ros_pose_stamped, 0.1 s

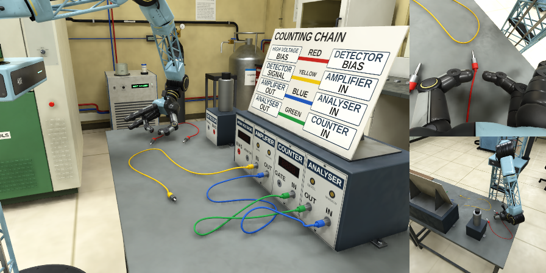R 540 240 32, -47 -62 -63, -86 49 15, 18, tips 0 -22 158, 30 125 157, 0 19 160, -30 125 157. Camera 442 -917 418, 24 91 -33, 97 -26 0
pose: {position: {x: 0.5398, y: 0.2404, z: 0.0321}, orientation: {x: 0.480, y: -0.763, z: 0.154, w: 0.404}}
gripper: {position: 0.0176}
thumb: {thumb_x: 0.0000, thumb_y: -0.0216, thumb_z: 0.1577}
index: {index_x: 0.0303, index_y: 0.1246, index_z: 0.1571}
middle: {middle_x: 0.0000, middle_y: 0.0192, middle_z: 0.1601}
ring: {ring_x: -0.0303, ring_y: 0.1247, ring_z: 0.1569}

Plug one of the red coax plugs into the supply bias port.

pose: {position: {x: 0.5389, y: 0.2366, z: 0.0309}, orientation: {x: 0.481, y: -0.763, z: 0.154, w: 0.404}}
gripper: {position: 0.0234}
thumb: {thumb_x: 0.0000, thumb_y: -0.0245, thumb_z: 0.1578}
index: {index_x: 0.0303, index_y: 0.1246, index_z: 0.1573}
middle: {middle_x: 0.0000, middle_y: 0.0221, middle_z: 0.1601}
ring: {ring_x: -0.0303, ring_y: 0.1247, ring_z: 0.1568}
